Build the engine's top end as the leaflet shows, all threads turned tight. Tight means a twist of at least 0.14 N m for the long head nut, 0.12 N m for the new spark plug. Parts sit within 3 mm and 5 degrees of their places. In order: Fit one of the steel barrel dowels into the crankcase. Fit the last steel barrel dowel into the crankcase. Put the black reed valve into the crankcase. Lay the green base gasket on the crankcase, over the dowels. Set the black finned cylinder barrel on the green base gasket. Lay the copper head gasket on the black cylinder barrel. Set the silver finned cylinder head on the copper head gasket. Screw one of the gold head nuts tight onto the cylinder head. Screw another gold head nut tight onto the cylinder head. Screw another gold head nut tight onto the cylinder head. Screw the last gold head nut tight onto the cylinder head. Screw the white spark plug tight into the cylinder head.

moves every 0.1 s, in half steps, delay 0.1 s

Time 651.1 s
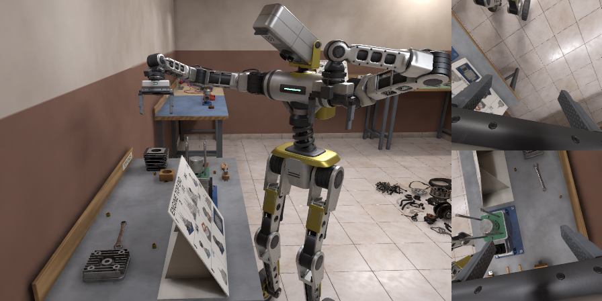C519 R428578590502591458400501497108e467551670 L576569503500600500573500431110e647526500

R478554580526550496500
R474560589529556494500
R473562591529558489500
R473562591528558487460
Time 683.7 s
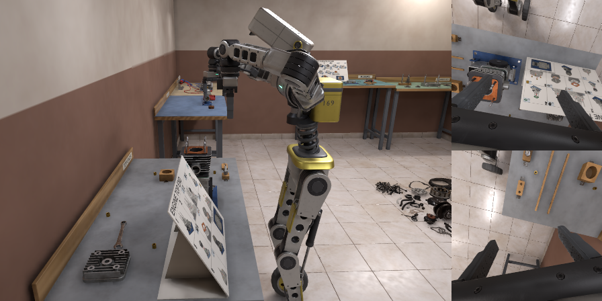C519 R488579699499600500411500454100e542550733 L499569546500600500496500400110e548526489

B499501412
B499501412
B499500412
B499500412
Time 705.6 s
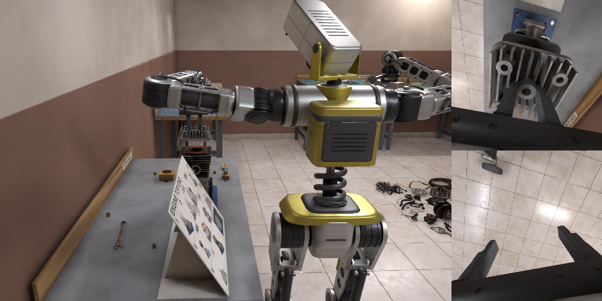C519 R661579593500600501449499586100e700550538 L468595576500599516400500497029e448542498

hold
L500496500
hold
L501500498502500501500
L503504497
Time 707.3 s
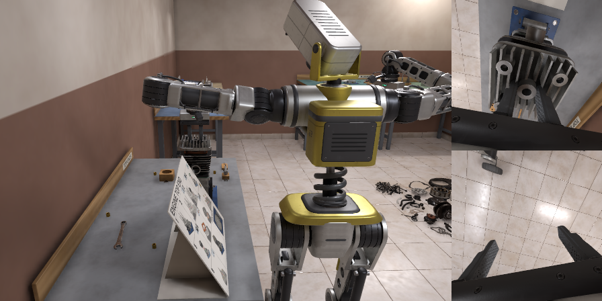C519 R661579593500600501449499586100e700550538 L468605576499598517400500497029e448542498

hold
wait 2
L502496501
L502500501
L500504500
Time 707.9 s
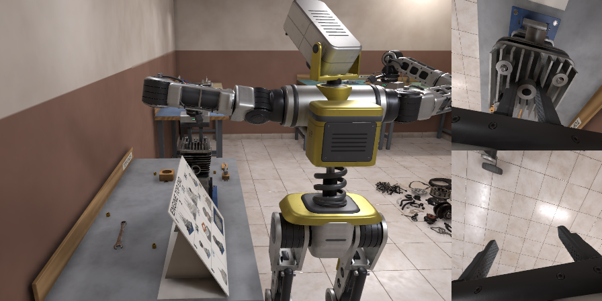C519 R661579593500600501449499586100e700550538 L468606576499598517400500497029e448542498

L501506498
L501506498
L501504498
L500508500
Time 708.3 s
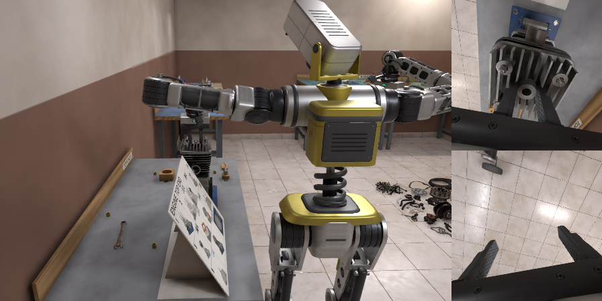C519 R661579593500600501449499586100e700550538 L468608576499598517400500497029e448542498

L500512500
L500496500
hold
hold
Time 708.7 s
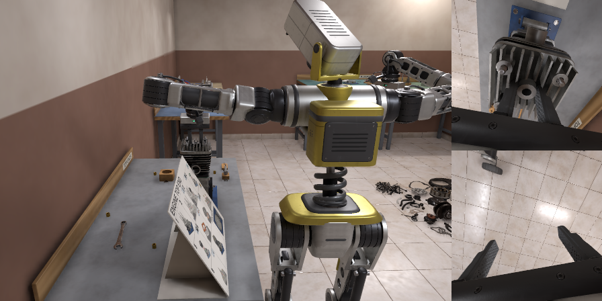C519 R661579593500600501449499586100e700550538 L468608576499598517400500497029e448542498

hold
hold
hold
L500500500500500500510
L500500500500500500504
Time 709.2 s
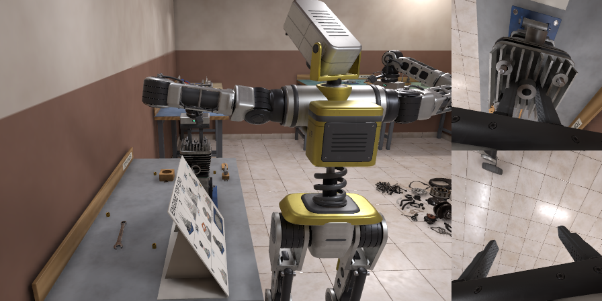C519 R661579593500600501449499586100e700550538 L468608576499598517400500497029e448542498

hold
L500496500
L500500500
hold
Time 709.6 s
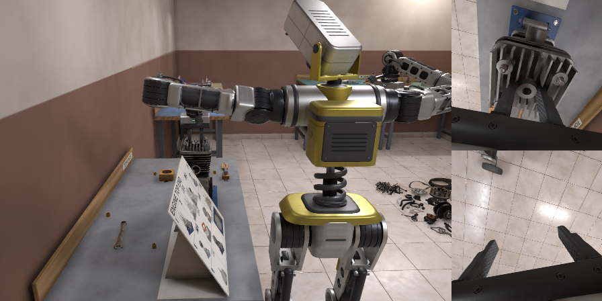C519 R661579593500600501449499586100e700550538 L468607576499598517400500497033e448542498

hold
hold
hold
L501474498500492500500
L499448497498480499500
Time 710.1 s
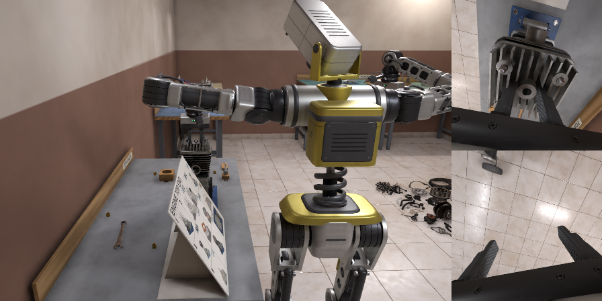C519 R661579593500600501449499586100e700550538 L468607576499599517400500497033e448542499

L493446497496456498500
L487462495493434497500
L481474492491422496500
L478482491492418494500
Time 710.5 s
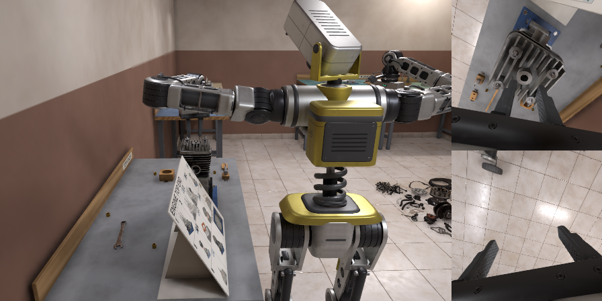C519 R661579593500600501449499586100e700550538 L466597575495599513408500461033e448543499

L474488489492418493500
L472492489492418493500
L470496490494420493500
L467502491495420491500
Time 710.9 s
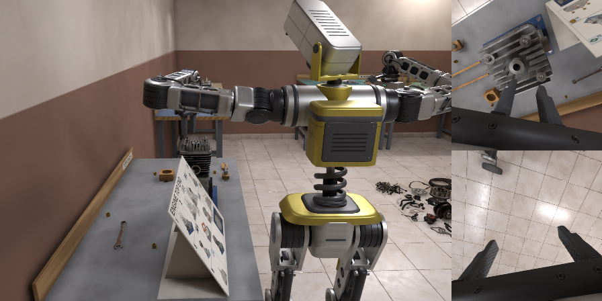C519 R661579593500600501449499586100e700550538 L461595573495600504446500416033e447544501

L463506489497418490500
L461510489498418488500
L459514490500420489500
L454520490501420492500
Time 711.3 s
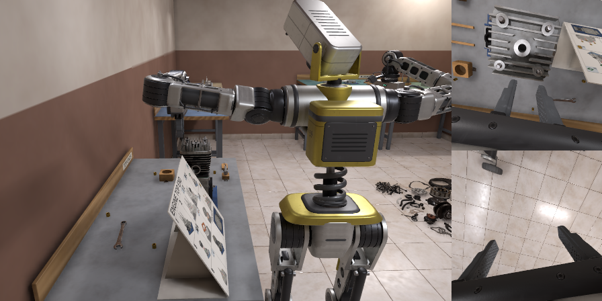C519 R661579593500600501449499586100e700550538 L453596571502600500503500400033e448541499

L450524490503420493500e505488478
L445528491506420492500
L439534490506420492500
L436540487507418492500
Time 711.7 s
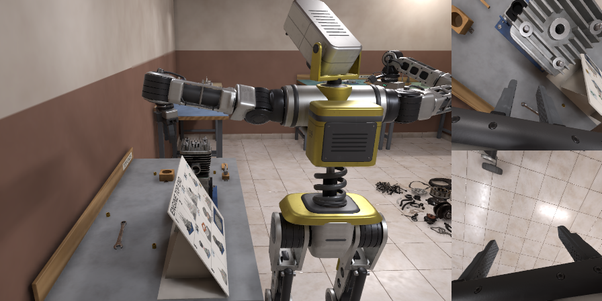C519 R661579593500600501449499586100e700550538 L442602569507600506559501419033e449539495

L433544485509418493500
L428548486509420495500
L423552483508420497500
L421558483510420497500
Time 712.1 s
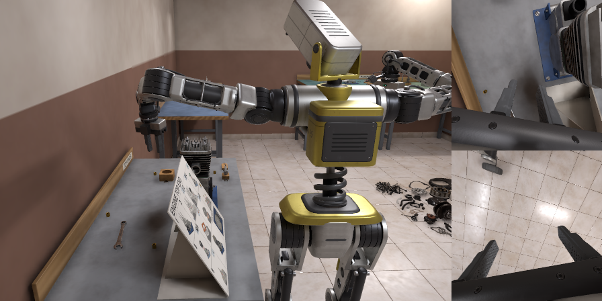C519 R661579593500600501449499586100e700550538 L427612566505599516594500467033e450536493

L418562479511420500500
L416564478513420501500
L417566477512420503500
L417568475509420504500
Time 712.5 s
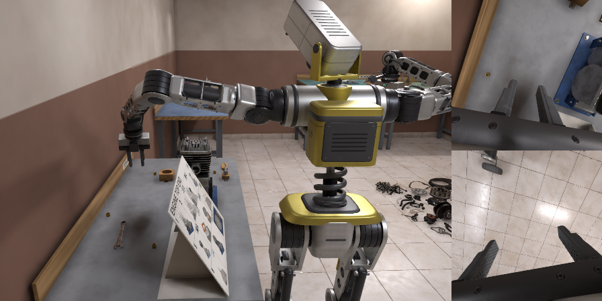C519 R661579593500600501449499586100e700550538 L409625561494597524597500526033e449538495

L420566474508420506500
L424566473508420507500
L431568474507420509500
L437568474507420509500
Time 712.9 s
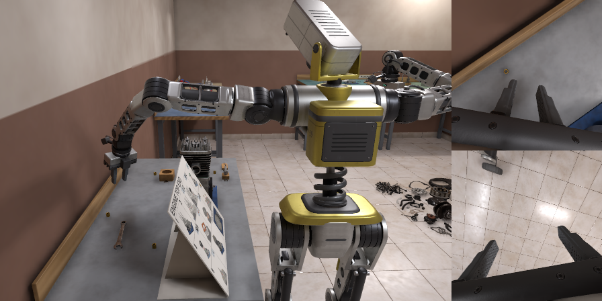C519 R661579593500600501449499586100e700550538 L393639556476595521566500575033e447545501

L448566474504418510500
L458566476503420510500
L471564482503426510500
L483558489501434509500
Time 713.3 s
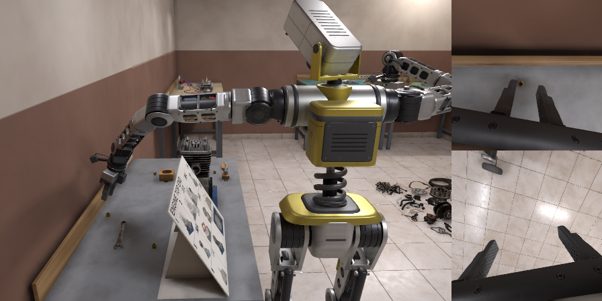C519 R661579593500600501449499586100e700550538 L382653550462592506513499599033e447558508

L493548495500454506500
L499538497498474504500
L501522498
hold
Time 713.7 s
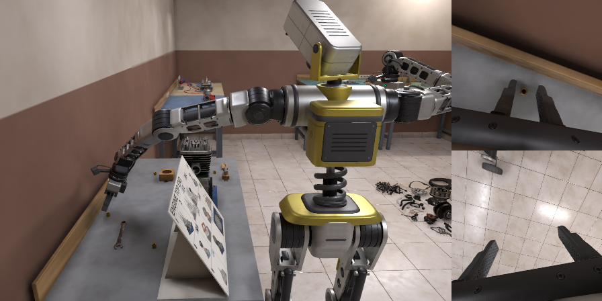C519 R661579593500600501449499586100e700550538 L380663549458591494484500599033e449571515

hold
hold
L502514501
L504528500500502500500
L504532500
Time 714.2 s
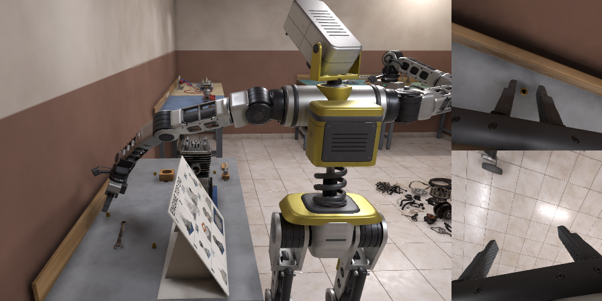C519 R661579593500600501449499586100e700550538 L381664549458591493484500599033e450573516

L501524498
L501512498
hold
L500500500
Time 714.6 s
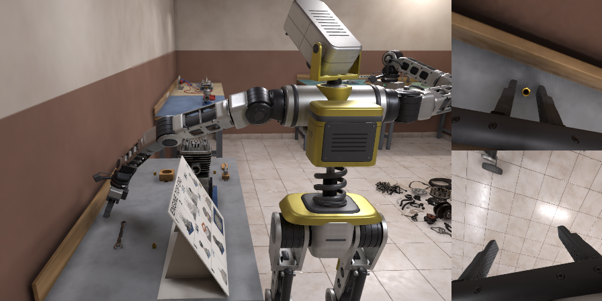C519 R661579593500600501449499586100e700550538 L381669549458591494485500599033e452577518

hold
L500500500500500500467
L500500500
L500500500
hold
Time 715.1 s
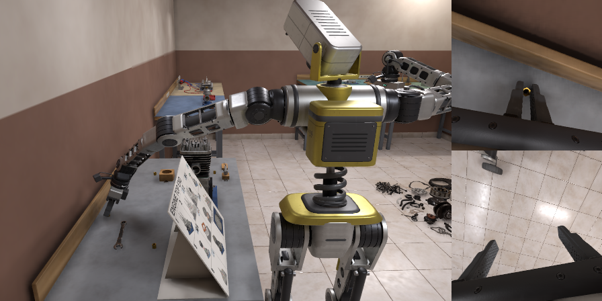C519 R661579593500600501449499586100e700550538 L381669549458591494485500599012e452577518

hold
hold
L502480501500502500500
L504458502500504500500
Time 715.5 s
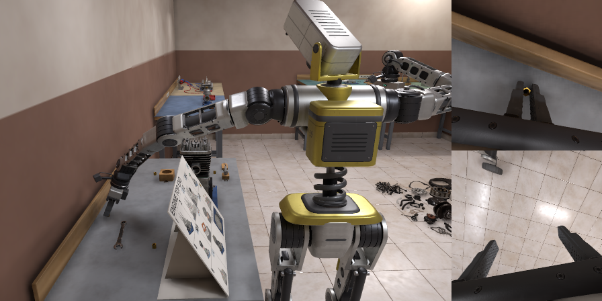C519 R661579593500600501449499586100e700550538 L381669549458591494485500599012e452577518

L510432502500506500500
L523418507501510498500
L535406510502512496500
L545406512500514496500
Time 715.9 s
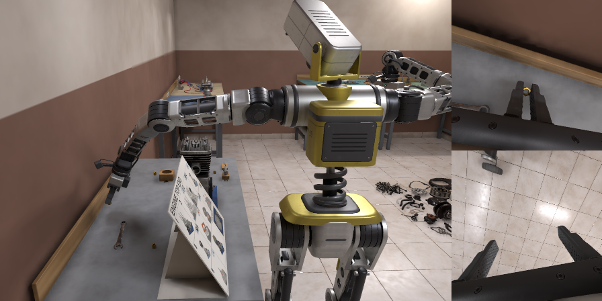C519 R661579593500600501449499586100e700550538 L385654550458591497491500600012e447563511

L553408513500516496500e500420452
L557412515500516496500e506430453
L561414514500516496500e510438454
L566416514499516497500
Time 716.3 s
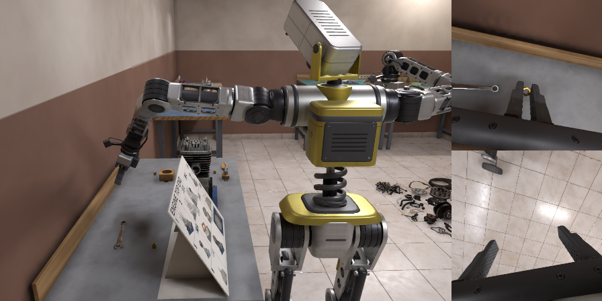C519 R661579593500600501449499586100e700550538 L396635552460592501502500600012e447545501

L569420515501516498500
L574424515501518498500
L576426516499518497500
L577428517499518497500
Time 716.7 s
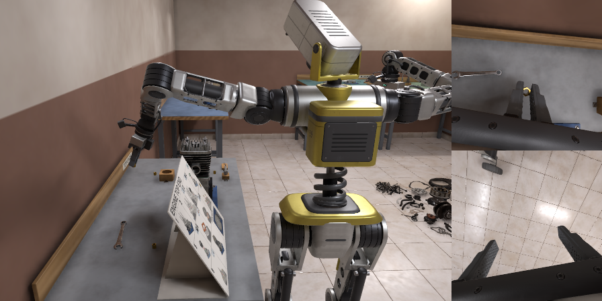C519 R661579593500600501449499586100e700551538 L411618555461592506515500599012e451534492

L582434516501518498500
L586438518501518498500
L589444519500520500500e510486480
L590448522500520500500
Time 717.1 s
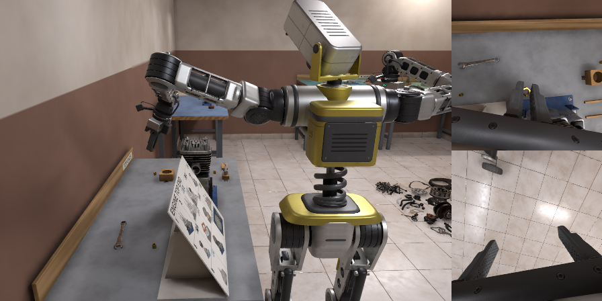C519 R661579593500600501449499586100e700551538 L429604559463592511528500596012e455526487

L594456523501518503500
L596466524501518503500
L591480526501518503500
L578492526501516503500
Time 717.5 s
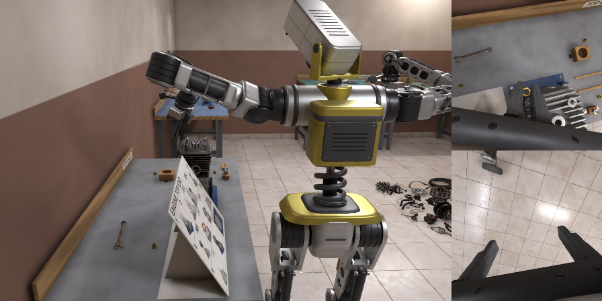C519 R661579593500600501449499586100e700550538 L449595563463591517541500591012e455525486

L553510519501512503500
L528520511502508501500
L508516506
hold
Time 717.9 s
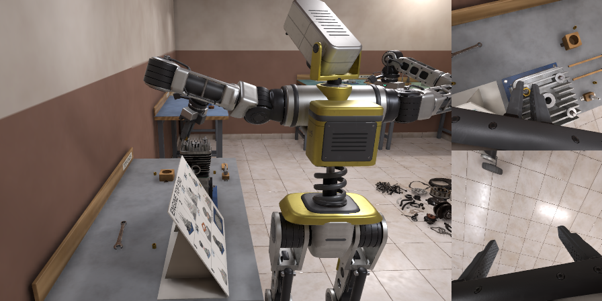C519 R661579593500600501449499586100e700550538 L458597567463590521548500588012e452529491

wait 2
L500502500
L499504502
L499508502
L499508502
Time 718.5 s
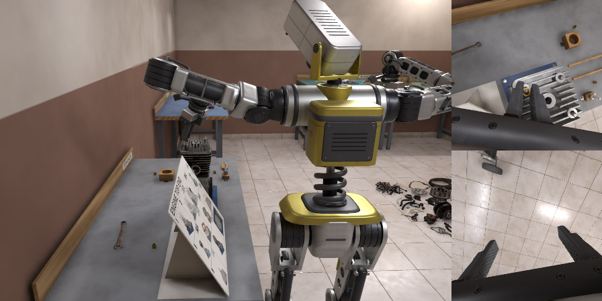C519 R661579593500600501449499586100e700550538 L458598567463590521548500588012e452529491

L500508500
L500508500
L500508500498500499500
L500508500
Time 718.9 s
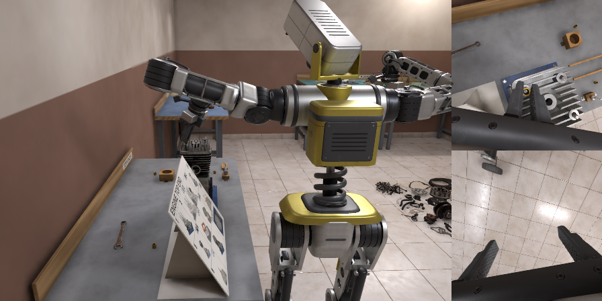C519 R661579593500600501449499586100e700550538 L458599567463590521548500588012e452530492

L500510500
L500512500
L500516500
L499502502500500500500
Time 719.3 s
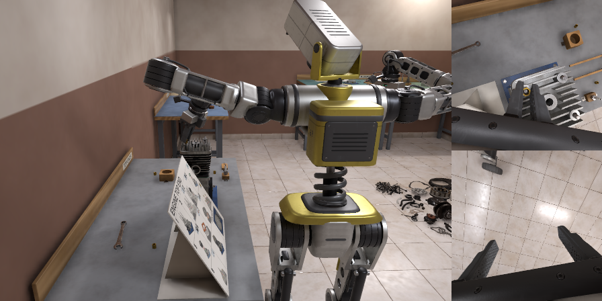C519 R661579593500600501449499586100e700550538 L458600567463590520548500588012e452530492

hold
hold
hold
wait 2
L500500500
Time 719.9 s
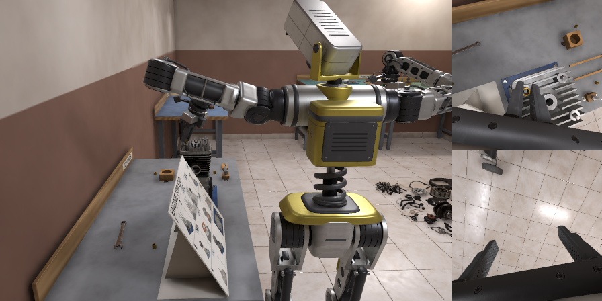C519 R661579593500600501449499586100e700550538 L458600567463590520548500588012e452530492

hold
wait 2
L499500502500500500510
hold
hold
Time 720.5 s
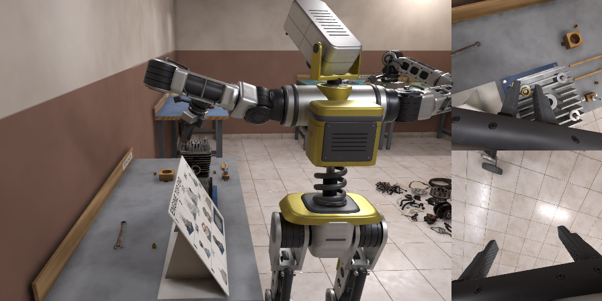C519 R661579593500600501449499586100e700550538 L458600567462590520548500588022e452530492

L501502498496472490500
L502504494492434477500
L502506494493412469500
L502506494497406466500
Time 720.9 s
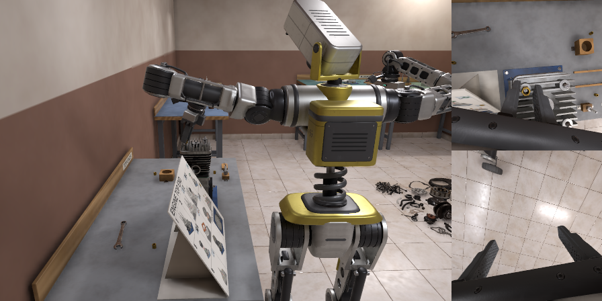C519 R661579593500600501449499586100e700550538 L458600567469595507519499598022e450534496

L503502497503406467500
L504502500508406469500
L504502502508432480500
L502500501504470491478
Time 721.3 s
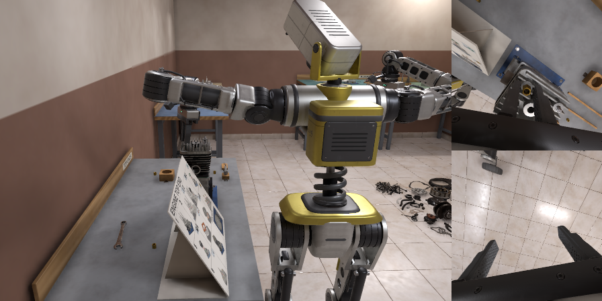C519 R661579593500600501449499586100e700550538 L459601566492600496453500588022e449538499

hold
hold
hold
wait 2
L500500500503546493500
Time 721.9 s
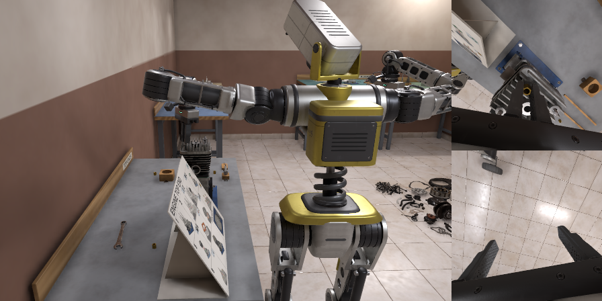C519 R661579593500600501449499586100e700550538 L459601566494600496447500585012e449538498

L502500501505590487500
L502500501505608489500
L502500501502610496500
L502500501500610500500
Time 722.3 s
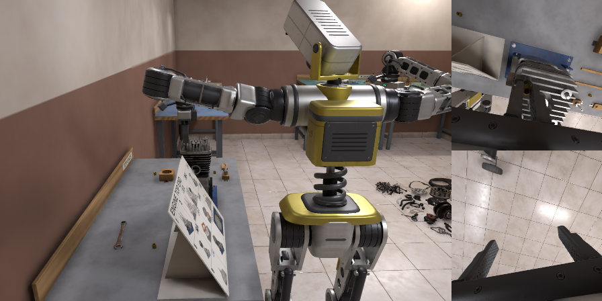C519 R661579593500600501449499586100e700550538 L459601566500600500506500600012e449536496

L500500500500612500500e497514501
L500500500500612500500
L500500500500610500500
L500500500500610500500
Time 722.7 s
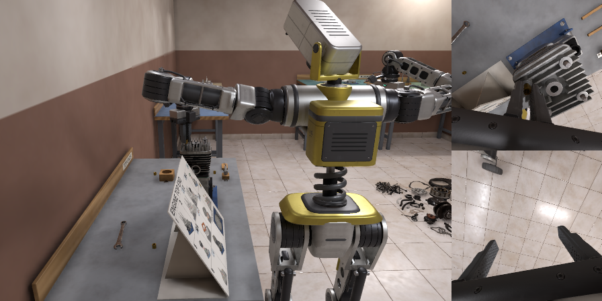C519 R661579593500600501449499586100e700550538 L459601567500600500577500564012e449538496

L500500500500610500500
L500500500500610500500
L500500500500610500500
L500500500500612500500
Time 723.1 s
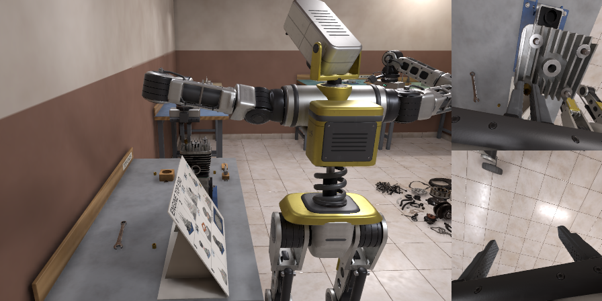C519 R661579593500600501449499586100e700550538 L460601567500600500599500489012e449538496

L500500500500612500500
L500500500500610500500
L500500500500610500500
L500500500500610500500
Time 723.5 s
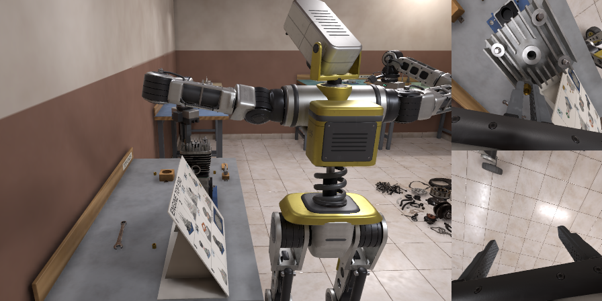C519 R661579593500600501449499586100e700550538 L460601567500600500561500421012e449539496

L498500499500610500500
L498500499500610500500e498510499
L498500499500610500500
L500500500500610500500
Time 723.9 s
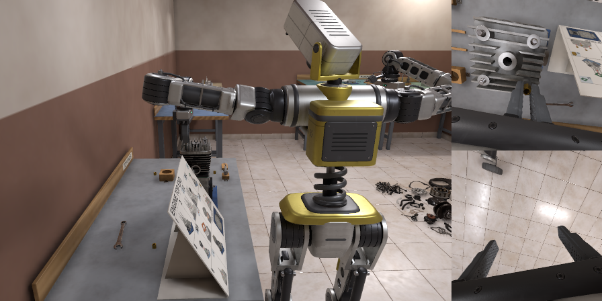C519 R661579593500600501449499586100e700550538 L460601566500600500485500401012e449540495

L500500500500610500500
L499500502500612500500
L499500502500612500500
L499500502500610500500
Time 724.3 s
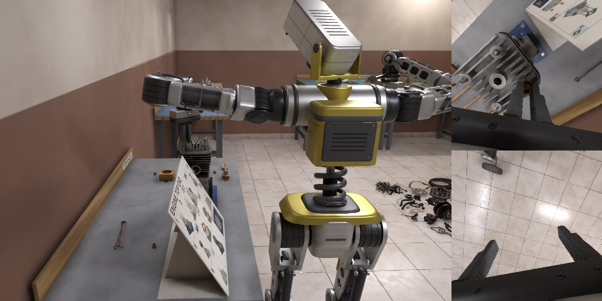C519 R661579593500600501449499586100e700550538 L460601566500600500418500443012e448540496

L499500502500602500500
L499500502500566500500
L499500502500526500500
hold
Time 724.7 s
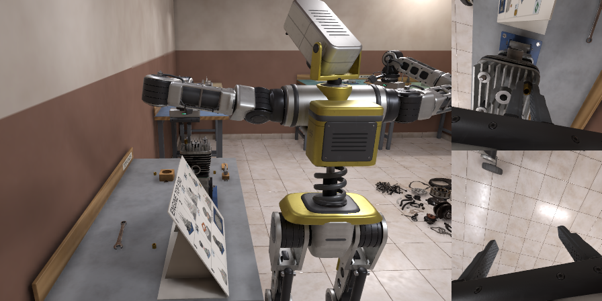C519 R661579593500600501449499586100e700550538 L460601566500600499400500499012e448541496

hold
L499500502502498501510
hold
L500500500500500500500
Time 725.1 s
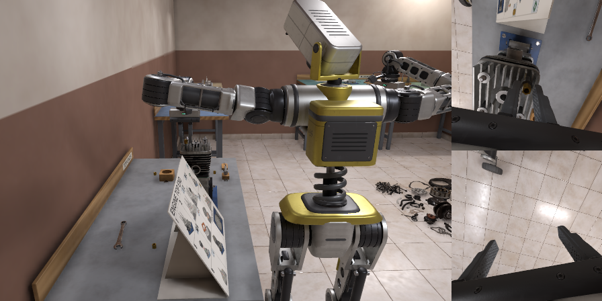C519 R661579593500600501449499586100e700550538 L459601567500600500400500499022e448541496

hold
L500500500500492500500
L500502500500450500500
L500502500500406500500
L500500500500386500500e499506502
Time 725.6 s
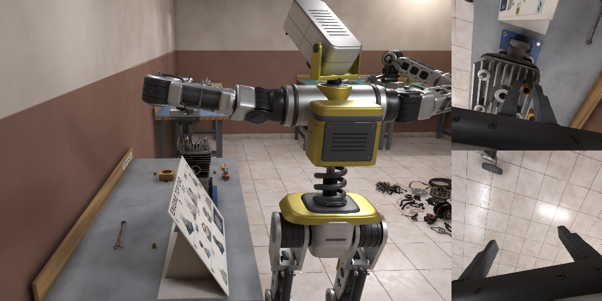C519 R661579593500600501449499586100e700550538 L459601567500600500401500485022e448540496

L500498500500382500500
L500500500500380500500
L500500500500380500500
L500500500500380500500
